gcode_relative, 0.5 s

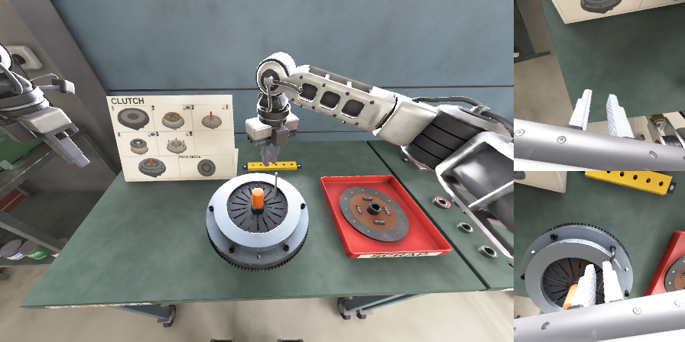R 469 -33 188, 0 1 -100, 45 -90 0, 12. L 420 418 233, 0 0 -100, -34 -94 1, 24. Base. Head 0 45. Camera 121 0 494, 71 0 -71, 0 -100 0

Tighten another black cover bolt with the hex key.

T1 G91 G1 X4.6 Y-22.7 Z-36.5 A0.7 B-1.4 C-30.9 S28.0
